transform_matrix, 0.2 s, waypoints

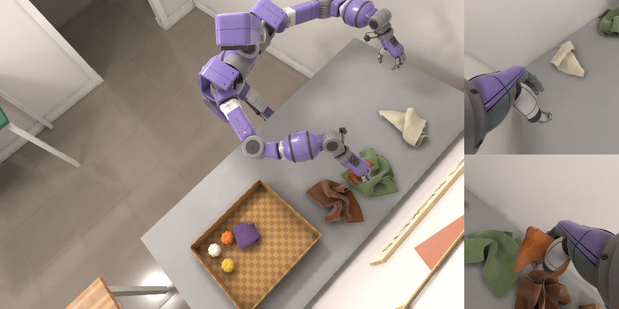R 720 -203 147, 17 -1 -98, 98 -8 17, 25, tips 15 27 124, 21 67 125, 4 67 125, -12 63 121. L 606 365 152, 0 0 -100, -99 17 0, 52, tips 14 -13 124, 21 -80 125, 4 -80 126, -13 -81 122. Base. Camera 706 -715 1311, -38 25 -89, 82 55 -19
right matrix: 0.077 0.982 0.173 0.720 0.997 -0.076 -0.014 -0.203 0.000 0.174 -0.985 0.147; gripper: 0.025; thumb: 0.015 0.027 0.124; index: 0.021 0.067 0.125; middle: 0.004 0.067 0.125; ring: -0.012 0.063 0.121
left matrix: -0.169 -0.986 0.000 0.606 -0.986 0.169 0.001 0.365 -0.001 0.000 -1.000 0.152; gripper: 0.052; thumb: 0.014 -0.013 0.124; index: 0.021 -0.080 0.125; middle: 0.004 -0.080 0.126; ring: -0.013 -0.081 0.122
base: 0.000 0.000 0.000

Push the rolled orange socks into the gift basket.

right matrix: 0.067 0.983 0.174 0.721 0.998 -0.065 -0.012 -0.203 -0.001 0.174 -0.985 0.146; thumb: 0.015 0.028 0.124
left matrix: -0.160 -0.987 0.000 0.606 -0.987 0.160 0.000 0.364 0.000 0.000 -1.000 0.153; thumb: 0.015 -0.014 0.124; ring: -0.013 -0.080 0.122
base: -0.002 -0.009 -0.003
